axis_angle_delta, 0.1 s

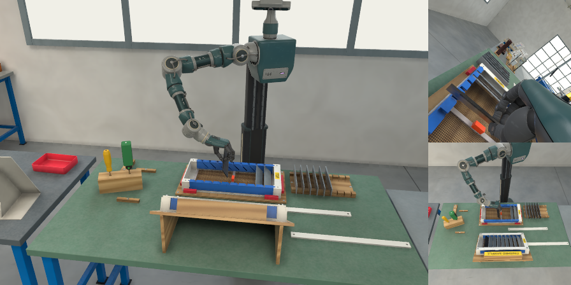R 368 -311 117, 22 28 -94, 27 90 33, 0, tips 16 31 125, 20 42 115, 5 43 113, -12 68 121, -28 70 109. Base. Camera 1807 -748 926, -87 23 -43, 25 97 0

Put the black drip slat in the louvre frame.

position: -1.8 -5.2 -0.1; rotation: 0.83 -0.54 0.11 4.6; thumb: 0.2 2.3 -0.7; index: -0.1 -1.0 -0.8; middle: 0.1 -0.4 -0.3; ring: 0.0 0.0 0.0; little: 0.0 0.0 0.0
base: 0.0 0.0 0.0
